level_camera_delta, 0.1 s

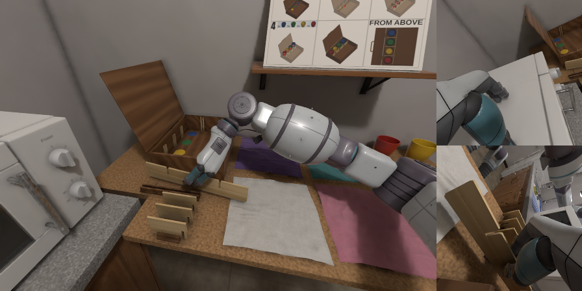R -74 367 407, -56 81 18, -30 0 -95, 0, tips 21 49 153, 29 69 154, 6 69 154. L -487 115 153, 0 100 0, 20 0 -98, 119, tips 21 14 152, 30 -130 154, 6 -130 154. Base. Head -12 31. Camera 1328, 0 52 85, 100 0 0

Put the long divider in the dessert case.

R500491500500500500500t502518493i500488495m500495498 L500500500 B500500500 E500500
